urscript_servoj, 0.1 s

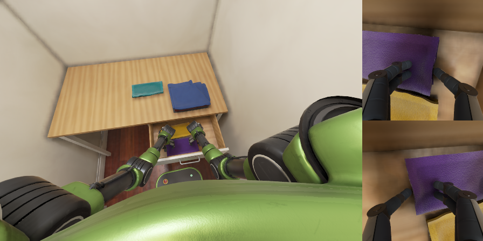R joints -10 0 63 -26 -81 -72, 364 -187 679, -16 22 -96, 8 98 21, 44, tips 0 -31 145, 12 30 147, -12 30 146. L joints -33 13 47 -19 -84 -56, 374 27 679, -18 -20 -96, 1 98 -20, 44, tips 0 31 145, 12 -30 147, -12 -30 147. Torso joints 728. Base. Head -12 64. Camera 94 -14 1712, 43 -9 -90, -21 -98 0
servoj([-0.1692, 0.0047, 1.1064, -0.4465, -1.4076, -1.2601]) # right
rq_move(166) # right
set_thumb([0.000, -0.031, 0.145]) # right
set_index([0.012, 0.030, 0.147]) # right
set_middle([-0.012, 0.030, 0.146]) # right
servoj([-0.5797, 0.2221, 0.8284, -0.3349, -1.4601, -0.9733]) # left
rq_move(167) # left
set_thumb([0.000, 0.031, 0.145]) # left
set_index([0.012, -0.030, 0.147]) # left
set_middle([-0.012, -0.030, 0.147]) # left
set_torso([0.728])
set_base([0.000, 0.000, 0.0000])
set_head([-0.2111, 1.1161])

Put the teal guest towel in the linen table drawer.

servoj([-0.1514, -0.0002, 1.1130, -0.4526, -1.4029, -1.2747]) # right
rq_move(165) # right
set_thumb([0.000, -0.032, 0.145]) # right
servoj([-0.5671, 0.2095, 0.8477, -0.3398, -1.4632, -0.9854]) # left
rq_move(165) # left
set_index([0.012, -0.031, 0.146]) # left
set_middle([-0.012, -0.031, 0.146]) # left
set_base([0.000, 0.000, -0.0002])
